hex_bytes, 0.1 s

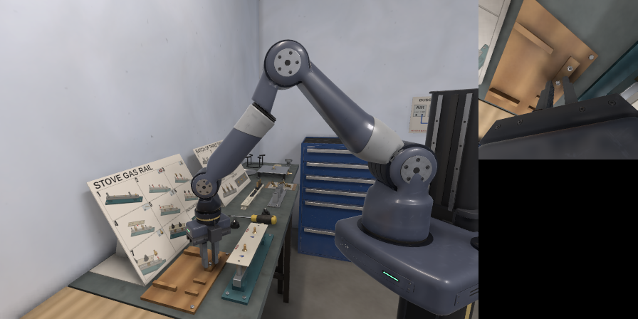R -88 406 597, -1 100 0, 83 0 56, 20. Base. Camera 438, 0 20 98, 100 2 0

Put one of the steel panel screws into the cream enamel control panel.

8008057FF8097F7800D0C800800800
